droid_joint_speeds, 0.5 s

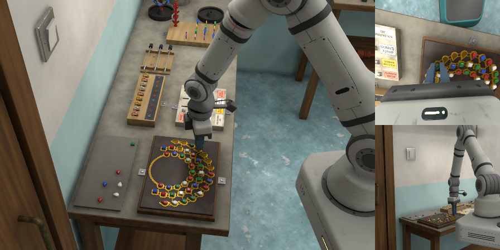R joints 40 38 121 -1 23 141, 393 -284 53, -3 1 -100, 0 100 1, 11. Torso joints 562. Base. Camera 597 565 995, -14 -70 -70, -99 16 3

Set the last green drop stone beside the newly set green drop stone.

[0.00, 0.05, 0.00, 0.00, -0.05, 0.00, 1.00, 0.000, 0.000, 0.000, 0.000]
